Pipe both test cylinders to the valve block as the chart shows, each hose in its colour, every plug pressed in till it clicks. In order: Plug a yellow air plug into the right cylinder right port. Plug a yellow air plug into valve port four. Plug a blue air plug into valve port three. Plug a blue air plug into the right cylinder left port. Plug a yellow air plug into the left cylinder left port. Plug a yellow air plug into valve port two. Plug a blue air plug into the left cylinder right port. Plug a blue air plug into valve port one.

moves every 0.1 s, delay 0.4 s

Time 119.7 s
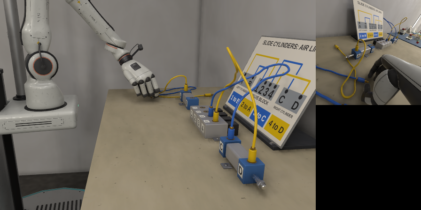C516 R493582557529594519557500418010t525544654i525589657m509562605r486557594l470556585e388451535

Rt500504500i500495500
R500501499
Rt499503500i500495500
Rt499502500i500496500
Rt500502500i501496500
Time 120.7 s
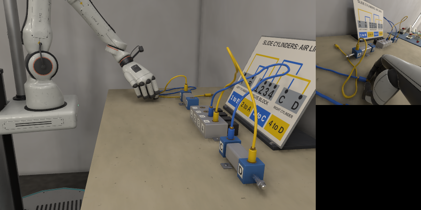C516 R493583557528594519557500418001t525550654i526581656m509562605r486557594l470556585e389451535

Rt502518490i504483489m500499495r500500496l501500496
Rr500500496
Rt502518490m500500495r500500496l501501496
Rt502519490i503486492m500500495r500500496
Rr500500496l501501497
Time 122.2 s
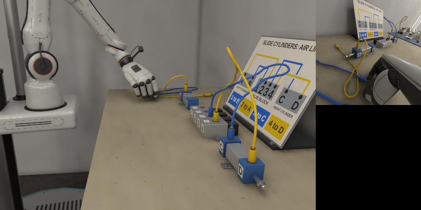C516 R493583557529594519557500418000t525554653i527575655m509562591r486558581l469559573e389451535

R509495498502503496500t500506497i501496498
R514497499501504497500m500500499l500500499
R519500501501504499500m500499501l501499501
R521501504500503500500t501509496i501492497
R520501510
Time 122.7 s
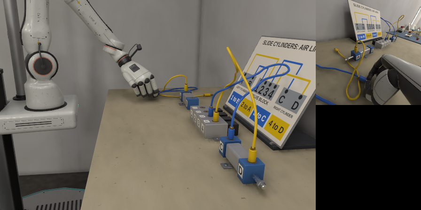C516 R495580557536590523554500416000t525554653i527575655m510565588r486561579l468560571e387451534

R516501515499500501500
R512501516499498502500
R508502514499497501500t502512494i502491495
R504502511499497501500t502514494i503487493m500500501r500500501
R501502507499499502500t501510496i502490495r500501500
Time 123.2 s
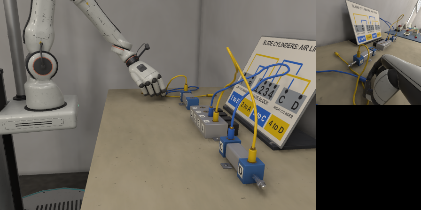C516 R504581559538590522550500413000t525554654i527575656m510564588r485561579l469560572e395452538

R500501503500500501500
Rt501512494i498489494r500500499
Rt502511495
Ri501490494
hold
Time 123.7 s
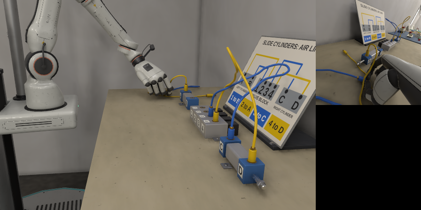C516 R508582566534592521553500415000t525554655i531575657m510564589r486561579l469560572e400454542

hold
hold
hold
R499498498t502507496i501494495m500499502r500499502l501499502
R494495495t502499499i500504498m499499507r500496505l502496504
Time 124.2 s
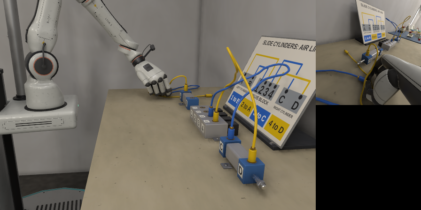C516 R508582566534592521553500415000t523554655i527575657m510564589r486561579l469560572e400454542

R489491492501500501500t501491501i499512499m499500510r500497511l501497510
R487483490505498501500t500489502i498513501m499499513r500498511l501498510
R488475489509497502500t500491501
R491470491512496502500
R497469495514494501500t500500499m500500502r500500502l500500502
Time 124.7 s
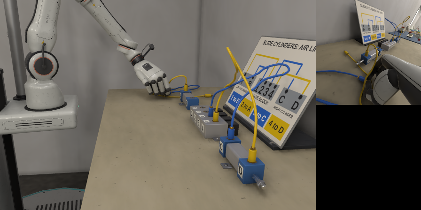C516 R506580564534592521553501415000t525553654i526580655m509563595r486558585l470556577e397453540

R503471498514493500500i500500499
R508473500513494498500
R511476502512495496500
R512480503512496494500
R514484504511497493500
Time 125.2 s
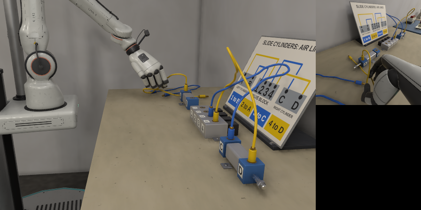C516 R502567562530586542559518421010t524544655i525589657m509562605r486557593l470556584e381451531

R514487505509498493500
R514490506508499493500
R514492506507500493500i500499500
R514493506506501493500
R514494507505502493500
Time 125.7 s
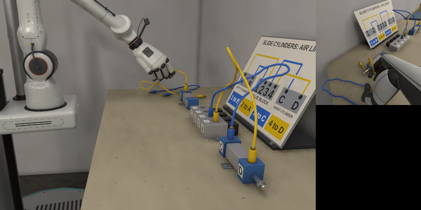C516 R509555565533572561567527432009t524545655i525589656m509562605r486557594l469556585e375451530

R514496508504503493500
R514497508503504494500
R514498508502505495500
R514498508500507495500
R516499508499508496500
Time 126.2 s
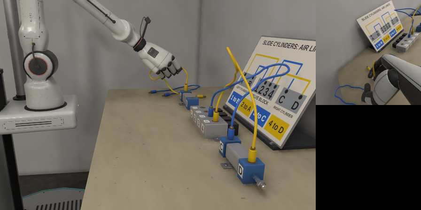C516 R518550569542560568570526434009t524545655i525588656m509562605r486557594l469556585e379451530

R518500509498510496500
R519501509497510497500
R518502508497510499500
R519502506496511501500i500499501
R520503505495512502500
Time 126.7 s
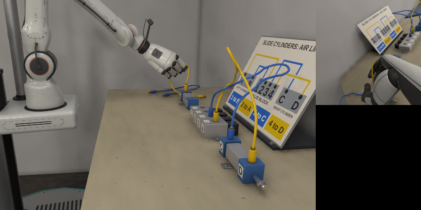C516 R527549573554555564565521427009t524545655i525589656m509562605r486557594l469556585e386451532

R521505504494513503500
R522507502493514505500
R522508500492515508500i500499499
R523510498492515510500
R522512496492515511500
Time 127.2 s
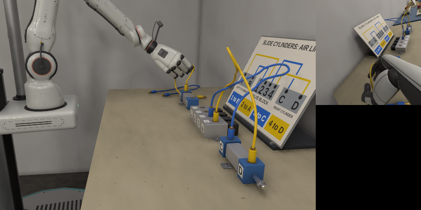C516 R538552576566559547547515413009t524545655i525589658m509562605r486557594l469556585e398453538

R522514493492516513500
R519516492493515513500i500499499
R517517490494512512500
R513518489495509510500
R510519489497507508500
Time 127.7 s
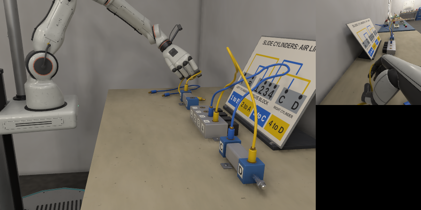C516 R549559573563576517518508402009t524545655i525588657m509562605r486557594l469556585e416461550

R507518490498505506500
R506515492
R504510494500500501500
R502506496
R502503497
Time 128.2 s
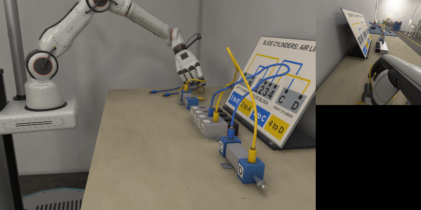C516 R555570567547588498497500400009t524545655i525588656m509562605r486557594l469556585e435475558

hold
hold
hold
R498498500t500494500i499506500
R495496502501499499500t499488502i498513500
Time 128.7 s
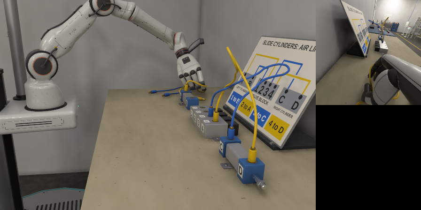C516 R555574566545589497495499400009t524545655i525589656m509562605r486557594l469556585e439479559

R493493503t498483507i497520506
R491491503501499499500t495483515i496526518
R490488504501498499500t498482519i498521520
R490486504t499490514i500510514
R490484503500498499500t500493506i501499505
R491482503500498499500t501505499i501499502
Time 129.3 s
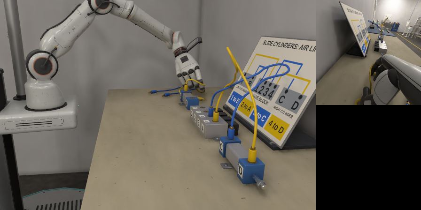C516 R553572568546589497496499400036t522528662i521610665m509562605r486557594l469556585e436476559

R491478503500498498500t501518488i501489499m500500498r500500498l501500498
R492475503501497498500t502528485i502476497m500500495r500500496l501500496
R493471502501496498500t503532484i503464493r500500496
R493468501500496498500t500498501i499503499m500500502r500500502l500500502
R494466501500496498500t499493494i500501482m500500503r500500503l500500503
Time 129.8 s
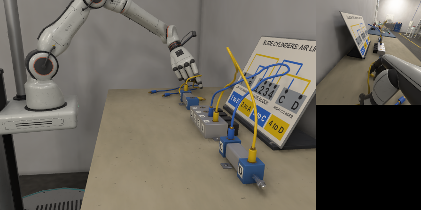C516 R548564570548588499499499400049t521521675i522620679m509562605r486557594l470556585e430472558

R495466500500496498500t498483496i499512477m500500503r500500503
R496467500499496499500t499486502i499512488m500500502r500500501
R497469500499497499500t497483515i497519511
R497476500499498499500t499489516i498514517
R498485500499498499500t501495509i500505512
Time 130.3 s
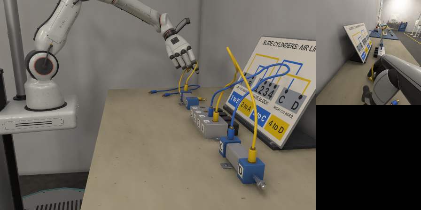C516 R544547571552586504507501400021t522538658i523598660m509562604r486557593l470556584e419463553

R499491499t502496503i502503507
R499495499t501498501i502501505
Ri503499504
Rt500503500i503496502
Rt500501500i503495501
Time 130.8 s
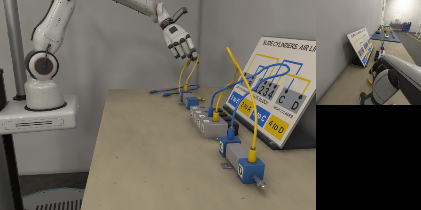C516 R543537572553585506510500401048t522521675i519619675m509562606r486557594l470556585e415460551

Ri502495500
Rt499499500i502495499
Rt500495501i502501500
R495495498t500489502i502509501
R489491497499498500500t500486501i502517501
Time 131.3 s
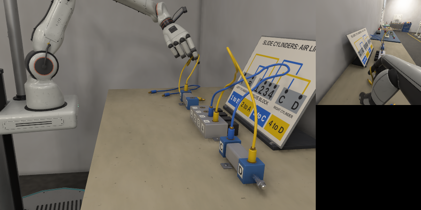C516 R543537572553585506510500401046t522521675i521616678m509562606r486557594l470556585e415460551

R483486496499497500500i502515500
R481483495499496500500i502511499
R479478494499496501500
R479475493499495502500i501502499
R482471494499494501500i501500500
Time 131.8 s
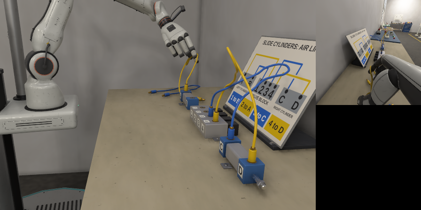C516 R540535571553585506512500401063t521509677i522626679m509562606r486557594l470556585e412459549

R485468495498494501500i500499500
R488473497499495502500i498495500
R492475498500495502500
R495480498499496501500i499496500
R497486499499497500500
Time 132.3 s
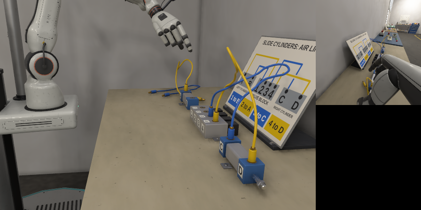C516 R529521569551586511522500402070t521506676i523632678m509562606r486557594l470556585e397453541

R498493500
hold
hold
hold
hold
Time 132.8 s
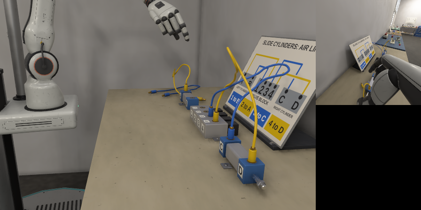C516 R526512569549586513528499404067t521506676i521627678m509562606r486557594l470556585e393452538

hold
R504495491500499500500t500506500i500494500
R509492484498497499500t500511500i500489500
R515496481496493497500t500512500i500487500
R520503482493488495500t500510498i500487493
R522508484492483494500t500509492i500488485
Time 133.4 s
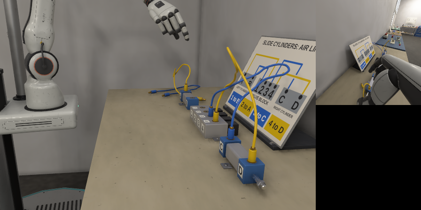C516 R526512568548586513528499404067t521506676i521627678m509562606r486557594l470556585e393452538

R522511486491480494500t500510485i502488480
R520513488491479493500i502490486
R520516489491478493500i502490493
R518518490491478494500t502506492i501491499
R517519491491479495500t503511493i501495500
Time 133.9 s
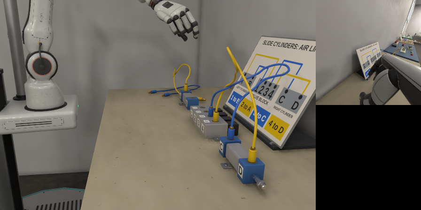C516 R538513559550585515551485416036t521525669i522603663m509562606r486557594l470556585e391452535

R515520492492479496500t503511494i501495500
R514521492492478497500t501508498i500496500
R512521492493477498500t500505500i500496500
R510520493493478498500t500502500
R508516494494481499500t500501500
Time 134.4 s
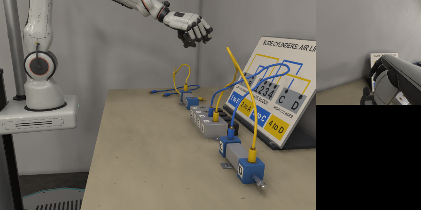C516 R548522555550585520577468444020t524536656i524593657m509562605r486557594l470556585e392452534

R506511495495484500500t500502500
R505509496496486501500t500501499i500497498m500500499l500500499
R505513496495483501500t500502500i500500499m500501500l501500500
R505518496494479502500
R505519495494477502500m500500501
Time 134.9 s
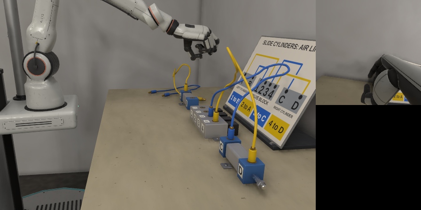C516 R554535552541587526591462486011t524543655i525589657m509561605r486557594l470556585e402453531

R504520495494476502500
R504520496493476503500
R503520496493477503500
R501520497493476504500
R500520497493476504500
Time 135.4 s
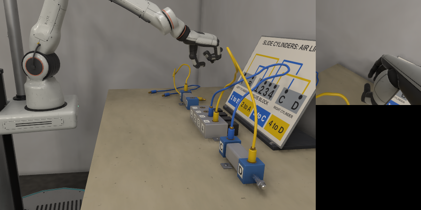C516 R556543550528592528591465522010t524545655i525589656m509562605r486557594l470556585e412457528

R500521498493476504500
R499520498493477504500
R499520498493477504500
R498520499493477504500
R498520500493479504500
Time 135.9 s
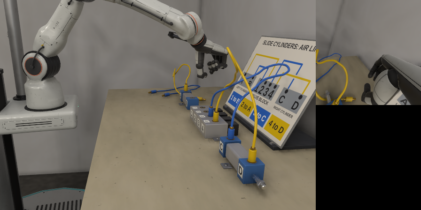C516 R556555548510597522573478564009t524545655i525589656m509561605r486557594l470556585e430467523

R498518501493481504500
R498519501495485503500
R499521502496488503500
R499519501497492502500
R499514501498496501500
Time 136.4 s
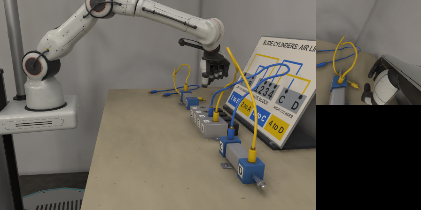C516 R555567547496600509541493591009t524545655i525589656m509561605r486557594l470556585e447482522

R499508500
R499505500
R499503500
hold
hold
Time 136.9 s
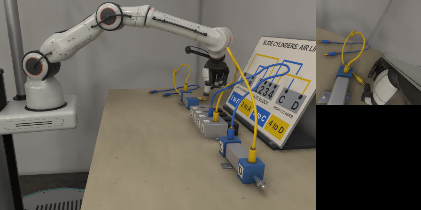C516 R555576546492600502526500597009t524545655i525589656m509561605r486557594l470556585e455493523

hold
hold
hold
R499498501
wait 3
R493503502500503500500
R487507504500506500500
